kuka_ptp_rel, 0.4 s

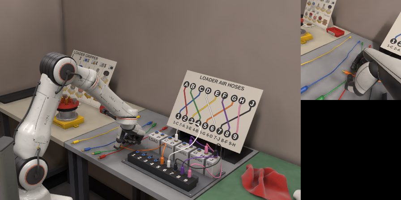R joints 31 19 117 -101 -33 120, 621 -160 13, 9 36 -93, 97 -26 0, 8, tips 24 45 155, 25 88 157, 9 62 105, -14 57 94, -31 55 85. Torso joints 467. Base. Camera -938 -658 890, 91 21 -36, 23 -97 2

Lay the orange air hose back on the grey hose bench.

PTP_REL {A1 -1.01, A2 -0.16, A3 1.71, A4 3.29, A5 3.20, A6 -3.49}
